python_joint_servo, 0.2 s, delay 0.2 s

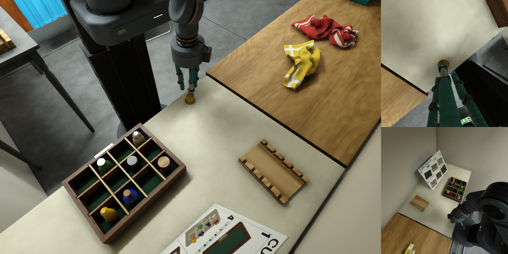R joints -91 102 43 134 -3 4 -18, 323 104 69, 0 0 -100, 14 -99 0, 39. Torso joints 814. Base. Camera 780 -206 672, -45 30 -84, 59 80 -3
arm.servo_j([-1.581, 1.777, 0.756, 2.333, -0.056, 0.061, -0.310])
arm.gripper.move(0.039)
torso.move(0.814)
base.move(0.000, 0.000, 0.000)

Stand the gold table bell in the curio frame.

arm.servo_j([-1.606, 1.801, 0.796, 2.312, -0.078, 0.037, -0.276])
